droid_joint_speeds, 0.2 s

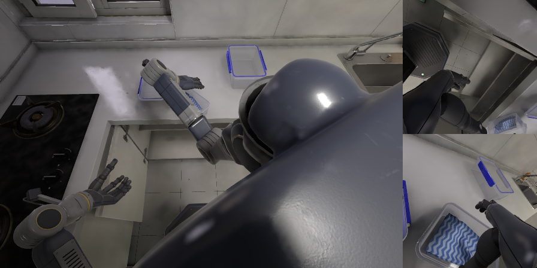R joints 15 30 -11 80 -33 -105 77, 498 -377 874, 1 0 -100, -3 -100 0, 96, tips 15 -33 109, 21 126 109, 4 127 111, -12 128 107, -30 123 86. L joints -26 -2 18 111 34 -88 124, 402 18 887, 33 -91 -24, 8 -22 97, 96, tips 15 9 124, 21 -103 125, 4 -102 125, -12 -103 122, -28 -100 105. Torso joints 609. Camera 79 -49 1453, 34 -36 -87, -72 -69 0

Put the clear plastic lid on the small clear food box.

[-0.01, 0.18, 0.01, 0.19, -0.03, -0.30, -0.21, 0.00, 0.000, -0.006, 0.000, 0.000, 0.000, 0.000, 0.000, 0.000, 0.000, 0.000, 0.000, 0.000, 0.000, 0.000, 0.000, 0.00, 0.00, 0.00, 0.00, 0.00, 0.00, 0.00, 0.00, 0.000, 0.000, 0.000, 0.000, 0.000, 0.000, 0.000, 0.000, 0.000, 0.000, 0.000, 0.000, 0.000, 0.000, 0.000, 0.000]
